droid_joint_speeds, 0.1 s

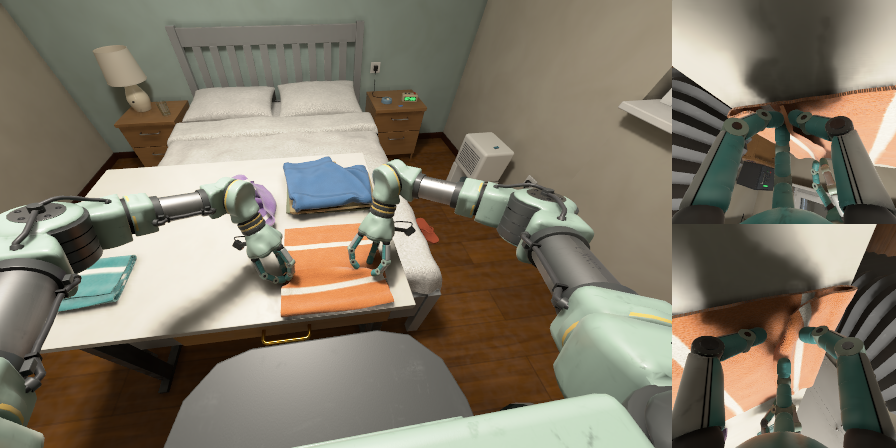R joints 70 34 -85 82 -110 104 46, 455 -145 860, -40 26 -88, -73 48 48, 41, tips 0 -31 145, 25 14 148, -23 13 147. L joints 80 27 -103 82 -88 83 26, 452 72 860, -39 -34 -85, 91 0 -42, 6, tips 0 14 146, 8 -4 145, -7 -6 144. Torso joints 401. Base. Head -8 48. Camera 105 -11 1434, 66 -9 -75, -14 -99 0

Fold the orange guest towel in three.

[0.01, 0.02, 0.02, 0.05, -0.04, -0.04, 0.04, 0.79, 0.000, 0.021, -0.011, -0.084, -0.045, -0.019, 0.050, -0.029, -0.018, 0.01, 0.02, 0.00, 0.00, -0.02, -0.03, -0.01, 0.71, 0.000, 0.019, 0.000, 0.012, -0.008, 0.005, 0.000, 0.000, 0.000, 0.000, 0.000, 0.000, 0.00, 0.00, 0.00]
